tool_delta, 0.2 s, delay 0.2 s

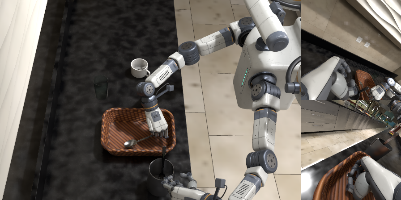R 135 1429 1052, 14 99 6, 39 0 -92, 1, tips 18 34 106, 18 57 108, 7 44 64, -10 41 57, -22 41 52. L 154 1187 708, -21 35 91, 97 -2 23, 12, tips 17 -28 107, 17 -66 108, 6 -44 74, -10 -41 66, -21 -39 59. Camera 1457, 5 75 65, 100 -6 0

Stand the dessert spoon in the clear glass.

R540511458496532512499t502517490i504485490m500501499r500502498l500500500 L500500500500500500499t500500500i500500500m500500500r500500500l500500500
